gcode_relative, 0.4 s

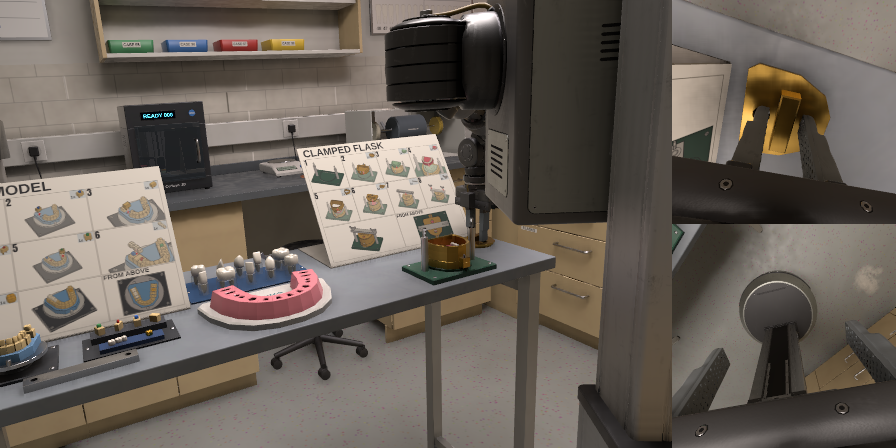R 296 -113 341, 0 0 -100, 0 -100 0, 110. L 655 98 25, 0 0 -100, -80 -60 0, 29. Base. Camera -603 312 380, 96 11 -24, 10 -99 -6

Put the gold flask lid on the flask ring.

T2 G91 G1 X0.0 Y0.0 Z0.0 A0.0 B0.0 C0.0 S0.0
